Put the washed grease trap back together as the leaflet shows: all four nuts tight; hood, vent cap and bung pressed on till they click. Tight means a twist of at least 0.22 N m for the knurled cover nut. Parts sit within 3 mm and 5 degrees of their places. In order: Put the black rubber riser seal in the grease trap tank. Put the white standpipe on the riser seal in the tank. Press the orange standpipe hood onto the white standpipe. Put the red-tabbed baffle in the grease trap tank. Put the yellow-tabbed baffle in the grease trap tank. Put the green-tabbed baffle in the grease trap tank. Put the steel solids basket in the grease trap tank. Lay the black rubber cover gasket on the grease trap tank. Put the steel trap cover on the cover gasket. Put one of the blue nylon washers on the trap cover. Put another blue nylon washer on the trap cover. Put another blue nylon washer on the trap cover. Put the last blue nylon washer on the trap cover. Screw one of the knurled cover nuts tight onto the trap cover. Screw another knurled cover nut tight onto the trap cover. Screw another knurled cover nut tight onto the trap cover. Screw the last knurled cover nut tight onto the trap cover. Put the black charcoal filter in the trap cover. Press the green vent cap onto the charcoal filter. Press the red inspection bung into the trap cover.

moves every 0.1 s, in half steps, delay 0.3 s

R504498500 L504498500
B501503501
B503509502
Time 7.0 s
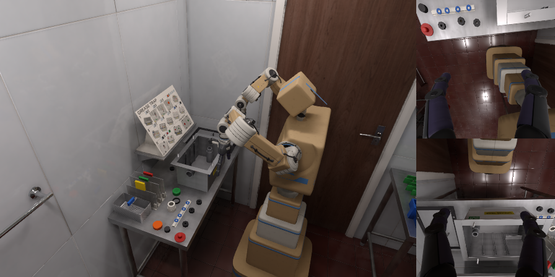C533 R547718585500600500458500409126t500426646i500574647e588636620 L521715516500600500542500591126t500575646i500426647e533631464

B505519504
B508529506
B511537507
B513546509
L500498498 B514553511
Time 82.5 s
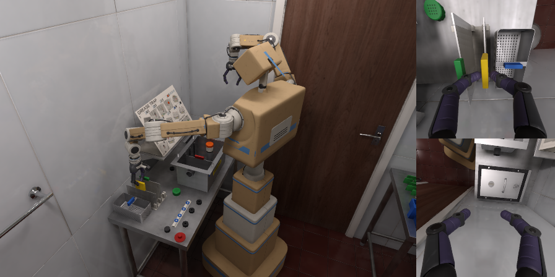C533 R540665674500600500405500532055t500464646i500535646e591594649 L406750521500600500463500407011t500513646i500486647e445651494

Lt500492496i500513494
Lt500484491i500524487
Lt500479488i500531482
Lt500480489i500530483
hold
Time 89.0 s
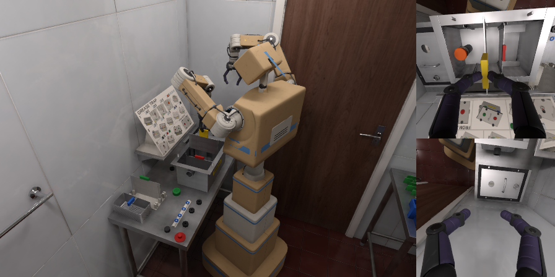C533 R540666675500600500405500532055t500464646i500535646e591594649 L493709594498600504462503407006t500510645i500488646e472613548

L500504496
hold
hold
hold
hold
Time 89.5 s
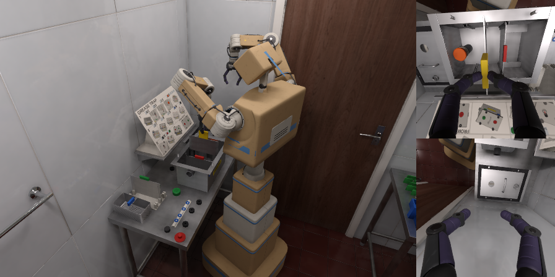C533 R540666675500600500405500532055t500464646i500535646e591594649 L493711594498600504463503407006t500510645i500488646e471614548

hold
L498498496
L499498494
hold
hold
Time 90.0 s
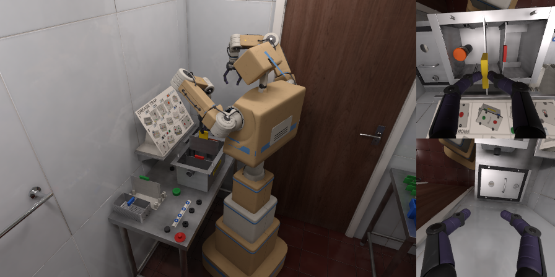C533 R540666675500600500405500532055t500464646i500535646e591594649 L493711594498600504463503407006t500510645i500488646e471614548

L500518498e503510510
L500546498
L502572498
L502586496500500500500
L500592496
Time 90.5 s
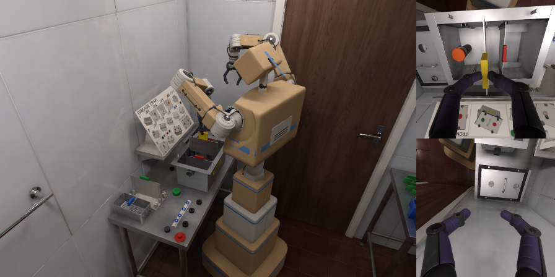C533 R540666675500600500405500532055t500464646i500535646e591594649 L492719593498600504463503407006t500510645i500488646e471617550

L500590496e502566526
L500574496
L502554496
L502536496
L500526498
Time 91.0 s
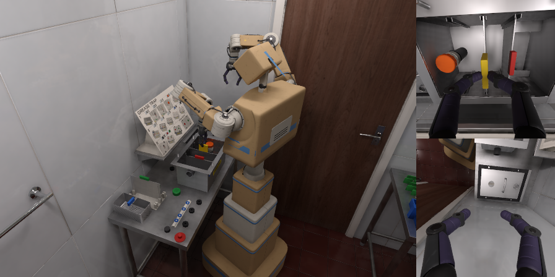C533 R540666675500600500405500532055t500464646i500535646e591594649 L492740593498600503463502407006t500510645i500488646e470634557

L500520498
L500516498t500481490i500531482
L500508496
hold
hold
